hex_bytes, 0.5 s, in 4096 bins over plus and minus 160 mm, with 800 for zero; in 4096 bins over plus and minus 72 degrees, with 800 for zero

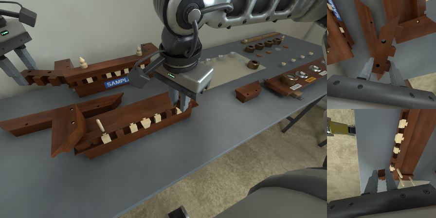R 40 240 252, 8 99 15, -74 -4 67, 19. L -365 208 326, 0 100 0, -5 0 -100, 39. Base. Head -24 46. Camera 1226, 0 72 69, 100 0 0

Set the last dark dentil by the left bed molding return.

CBCAC58977147CE498FF0800800800800800800BC5800800800800800
